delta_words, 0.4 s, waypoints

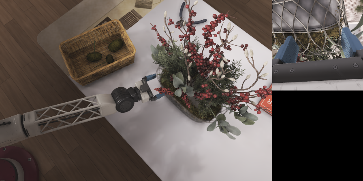R 53 1006 378, 91 11 41, -41 0 91, 90. Camera 1124, -5 94 33, 100 5 0

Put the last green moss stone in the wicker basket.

R right 23 away 1 tipaway 0
